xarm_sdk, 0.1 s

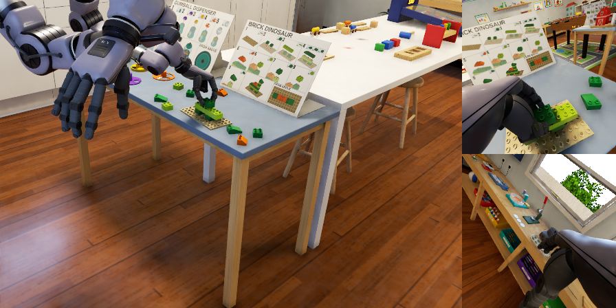R 574 -364 346, -3 -14 -99, 9 -99 14, 96, tips 15 -12 123, 26 105 124, 5 106 125, -16 106 122, -40 102 103. L 375 411 69, 33 -14 -93, -45 -89 -2, 26, tips 14 -26 124, 22 -66 125, 5 -67 125, -12 -43 56, -28 -40 51. Base. Camera 1041 -899 677, -34 80 -49, 90 42 6
right.set_servo_cartesian([574.3, -363.5, 346.0, 172.2, 2.6, 4.7])
right.set_gripper_position(850)
right.move_thumb(15.0, -12.1, 123.1)
right.move_index(25.9, 105.4, 124.4)
right.move_middle(5.0, 106.3, 125.3)
right.move_ring(-16.1, 106.2, 121.7)
right.move_little(-39.7, 102.0, 103.2)
left.set_servo_cartesian([374.6, 410.9, 68.7, -178.9, -20.9, -27.0])
left.set_gripper_position(228)
left.move_thumb(14.1, -25.8, 124.0)
left.move_index(22.2, -66.4, 125.5)
left.move_middle(5.0, -66.6, 125.0)
left.move_ring(-11.8, -42.7, 55.9)
left.move_little(-27.8, -40.3, 51.1)
base.move(0.0, 0.0, 0.0)

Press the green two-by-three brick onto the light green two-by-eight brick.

right.set_servo_cartesian([574.2, -363.4, 345.9, 172.2, 2.6, 4.7])
right.move_thumb(15.0, -12.0, 123.1)
left.set_servo_cartesian([374.6, 410.9, 66.7, -178.9, -20.9, -27.0])
left.set_gripper_position(97)
left.move_thumb(16.9, -51.9, 114.9)
left.move_index(21.2, -51.8, 121.2)
left.move_middle(5.0, -52.8, 119.7)
left.move_ring(-11.6, -42.7, 55.8)
left.move_little(-27.4, -39.6, 50.7)
base.move(-0.1, 0.2, 0.0)
